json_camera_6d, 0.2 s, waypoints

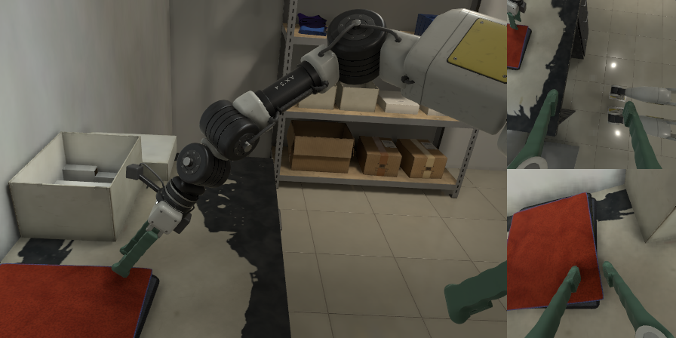R -247 175 836, -64 72 27, -3 -37 93, 44. L 253 129 390, -12 60 79, 99 13 5, 124. Camera 613, 6 -89 -46
{"right": {"position": [-0.247, 0.175, 0.836], "rotation": [-0.771, -0.584, -0.254, -0.028, -0.367, 0.930], "gripper": 0.044}, "left": {"position": [0.253, 0.129, 0.390], "rotation": [0.071, -0.790, 0.609, 0.990, 0.130, 0.052], "gripper": 0.124}}

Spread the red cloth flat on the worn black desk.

{"right": {"position": [-0.248, 0.188, 0.839], "rotation": [-0.771, -0.581, -0.260, -0.027, -0.378, 0.925], "gripper": 0.040}, "left": {"position": [0.253, 0.129, 0.390], "rotation": [0.071, -0.790, 0.609, 0.990, 0.130, 0.052], "gripper": 0.124}}
